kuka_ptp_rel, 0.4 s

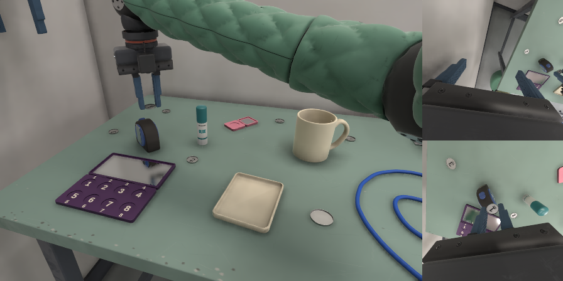R joints 61 17 -70 93 62 -101 32, 765 75 912, 1 0 -100, 59 -81 0, 25. L joints 120 -24 133 100 65 59 122, 792 399 1059, 0 0 -100, 0 -100 0, 110. Torso joints 738. Camera 245 -208 1131, 84 23 -49, 25 -97 -1

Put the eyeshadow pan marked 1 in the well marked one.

R: PTP_REL {A1 -3.26, A2 -0.24, A3 -2.31, A4 8.65, A5 -1.69, A6 -1.32, A7 8.43}
R: GRIP(22.1)
L: PTP_REL {A1 -0.01, A2 0.01, A3 -0.02, A4 -0.06, A5 -0.04, A6 0.05, A7 0.05}
